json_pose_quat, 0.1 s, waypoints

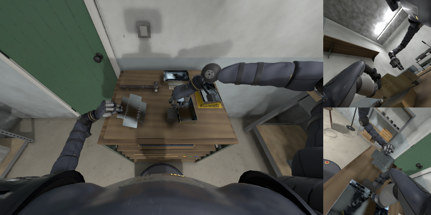R 448 -89 147, 0 0 -100, -4 100 0, 18, tips 15 30 124, 24 63 125, 6 63 125, -10 40 66, -21 39 60. L 451 230 106, 27 -92 -28, -8 27 -96, 0, tips 13 -39 123, 24 -49 124, 7 -52 124, -10 -40 60, -21 -39 54. Base. Head 0 56. Camera 121 -1 614, 56 0 -83, 0 -100 0
{"right": {"position": [0.448, -0.089, 0.147], "rotation": [0.001, 0.018, -1.000, -0.001], "gripper": 0.018, "thumb": [0.015, 0.030, 0.124], "index": [0.024, 0.063, 0.125], "middle": [0.006, 0.063, 0.125], "ring": [-0.010, 0.040, 0.066], "little": [-0.021, 0.039, 0.060]}, "left": {"position": [0.451, 0.230, 0.106], "rotation": [0.087, -0.115, 0.792, -0.593], "gripper": 0.000, "thumb": [0.013, -0.039, 0.123], "index": [0.024, -0.049, 0.124], "middle": [0.007, -0.052, 0.124], "ring": [-0.010, -0.040, 0.060], "little": [-0.021, -0.039, 0.054]}, "base": [0.000, 0.000, 0.000], "head": [0.001, 0.977]}

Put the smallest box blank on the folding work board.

{"right": {"position": [0.448, -0.088, 0.147], "rotation": [0.000, 0.019, -1.000, 0.000], "gripper": 0.019, "middle": [0.006, 0.062, 0.125]}, "left": {"position": [0.454, 0.219, 0.198], "rotation": [0.098, -0.105, 0.722, -0.677], "thumb": [0.020, -0.070, 0.108], "index": [0.019, -0.034, 0.117], "middle": [0.004, -0.035, 0.114], "ring": [-0.010, -0.041, 0.056], "little": [-0.021, -0.041, 0.052]}, "head": [0.015, 0.963]}
